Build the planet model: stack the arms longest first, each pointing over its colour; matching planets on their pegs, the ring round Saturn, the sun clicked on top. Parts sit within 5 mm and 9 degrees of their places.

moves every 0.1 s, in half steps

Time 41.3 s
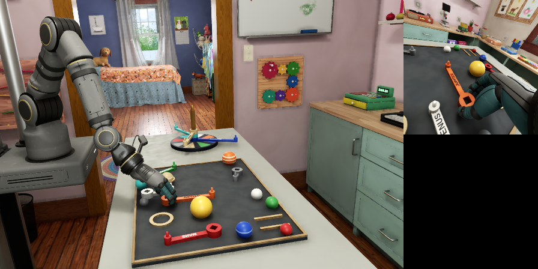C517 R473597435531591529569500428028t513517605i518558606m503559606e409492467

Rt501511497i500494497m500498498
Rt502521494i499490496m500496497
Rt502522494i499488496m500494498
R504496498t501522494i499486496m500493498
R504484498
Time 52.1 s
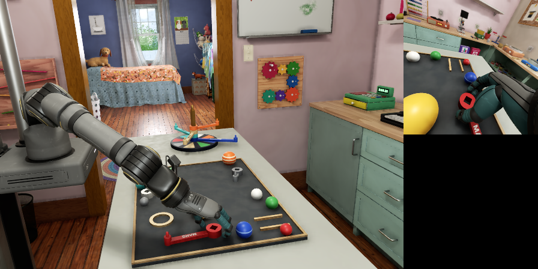C517 R503597398520591537588500452042t513512605i518567605m503567605e410533434

Rt500513500i500488500m500488500
Rt500511500i500488500m500488500
Rt500503499i500498499m500499499
Rt501513496i500495498m501498498
Rt502522493i499490496m501496497
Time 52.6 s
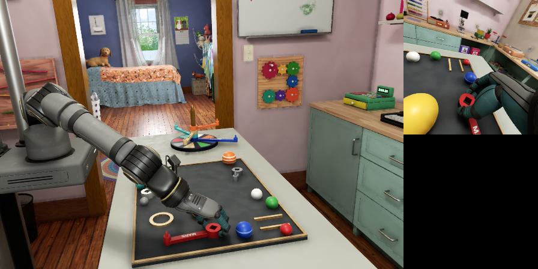C517 R503597398520591537588500452028t513518605i518559605m503560606e410533434

Rt502522493i499488496m501494497
R504498496t501521494i499485496m500490497
R504486496t500514496i499490497m500492498
R504466496i499490498
R504446498m501493498
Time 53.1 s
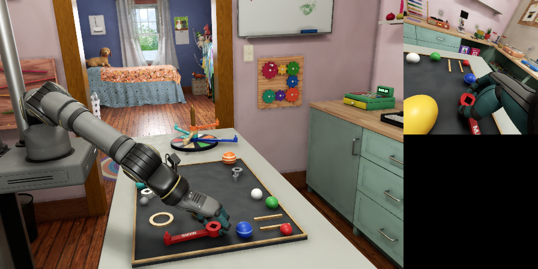C517 R503595398520591537588500452027t513520604i517558605m503560605e410532434

R503434512i500491498
R499434536500500504500
R498438572500502506500
R493444611499504510500
R490448641497508512500t501517496i499490498
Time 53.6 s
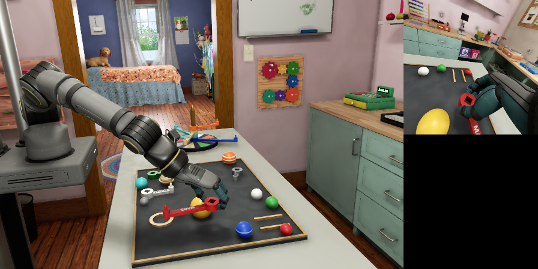C517 R503583407519591536587502451027t513519604i518558605m504560605e407518438

R485454662497510514500t501519495i499489497m500493498
R484460672497514514500t502521494i499487497m500492498
R482466676497516514500t502522493i499487496m500491497
R483468678499518514500
R483468678499518512500
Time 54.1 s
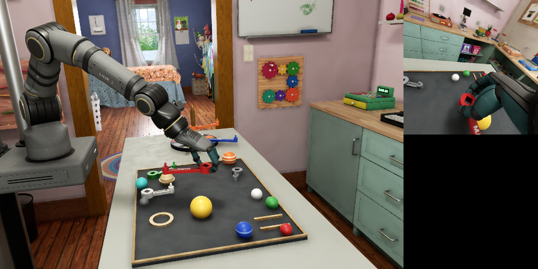C517 R500575435514593533583507445026t513520604i518558605m503560605e406495458

R483466678499520512500
R485466678501520510500
R485466678500520506500t501515496i500491498m501494498
R485466678500520504500
R483466680500520500500
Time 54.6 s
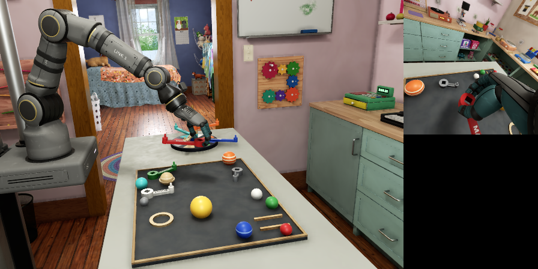C517 R497568471512594531574512434027t513520604i518558605m503560605e403485482

R483466680502520498500
R483466680502520496500
R483468680501520494500
R483468680499520490500e482496546
R483466680499522488500
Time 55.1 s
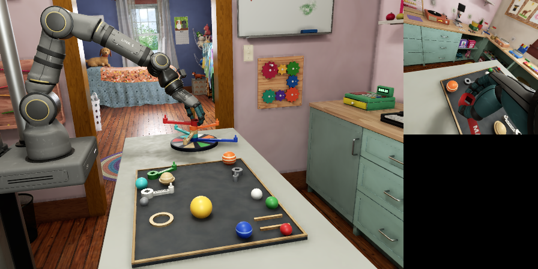C517 R493562505518594529566510425026t513520604i518558605m504560605e398482495

R483466680499522486500
R483466680501520486500
R483470680499518486500t501516496i499490497m500493498
R483474680499514486500t501518495i499489497m500492498
R484480668499510486500t502520494i499487496m500491497
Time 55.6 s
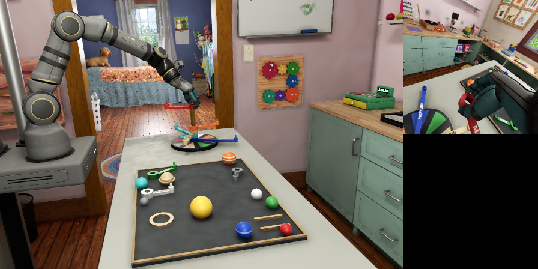C517 R491555538530592524556504417026t513520604i518558605m503560605e400485505

R484490648499506488500t502521494
R487500611
R492512573
R497516540t501518495i499490497m501492498
R501514518502500498500t501515496i499492498m501493498
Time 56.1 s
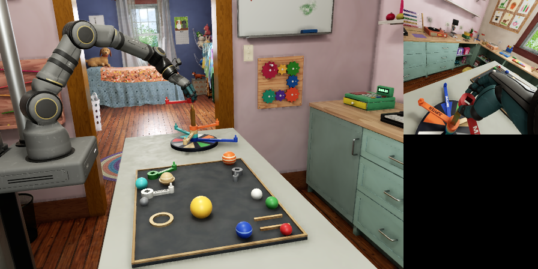C517 R488554559535591522554500416026t513520604i518557605m503559605e404491516

hold
R502504500
hold
hold
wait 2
R506510498496498504500
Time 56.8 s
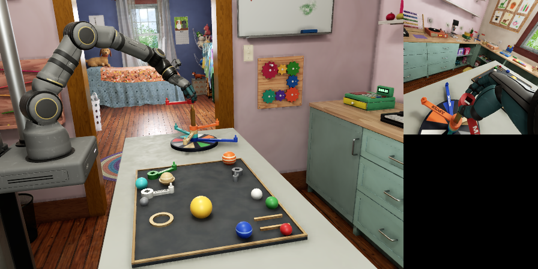C517 R488555560536590523554500416026t513520604i518558605m503560605e404492516

R506520500493496509500
R508532499491494511500
R508538501493494511500
R506540500495496508500
R504540500
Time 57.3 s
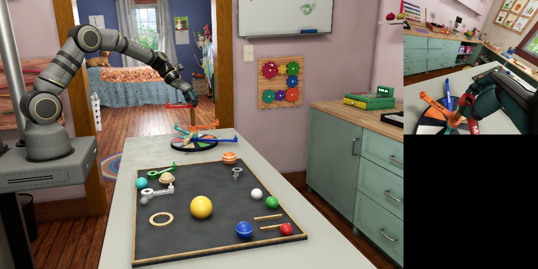C517 R489561561530593520557499418026t513520604i518558605m503560605e406494518

R504540498
R502542498
R502554498
R502570498
R502578498
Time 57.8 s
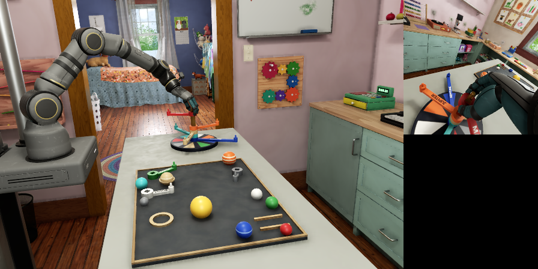C517 R489568561529594520557499418026t514520604i518558605m504560605e408496520

R502578498t500517495i499490497
R502564498t501519495i499488497m500492497
R502548498t500517496i499490498
Rt501519495i499488497
Rt500517495i499490497
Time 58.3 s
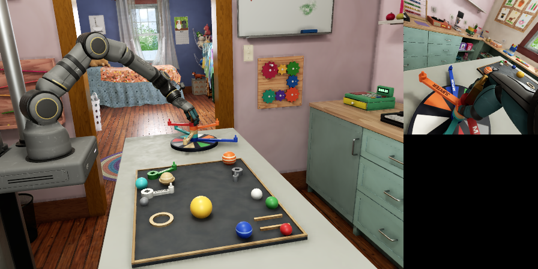C517 R489579561529594520557499418026t514520604i518558605m503559605e410500522

Rt500515496i500492497m501494498
Ri500492498
Rt500518495i499490497m501493498
R502504498t500515496i499492498m500494498
Rt500512498i499494499m500495499
Rt500504500i500498500m500498500
R502502498t500499500i501500500m500501500
Rt500499500i500501500m500501500
R502500500t500498500i500502500m500502500
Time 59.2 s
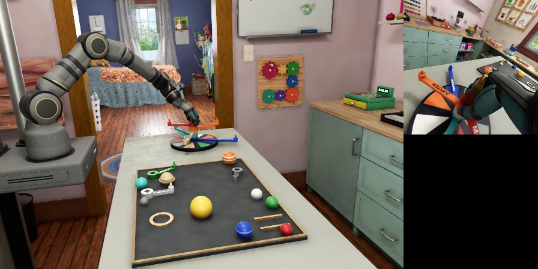C517 R489580561529594520557500418030t514517605i519559605m503561605e410500522

Rt500498500i500503500m500503500
R502500498t500495500i500506500m500506500
R493494491t499494500i500507500m500506500
R485488483
R469476468500506500500i499503500
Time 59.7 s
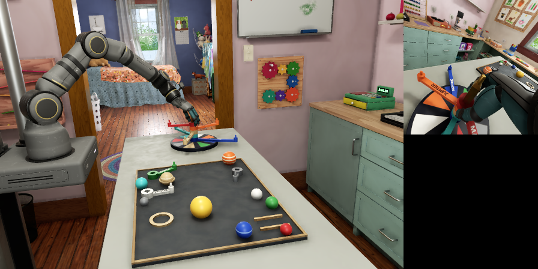C517 R488579560529594520557500418043t513512605i519567605m503567605e409499522

R456470453500508500500
R452472430498502502500
R452482408496490504500
R463496393495468506500
R471506388493448509500
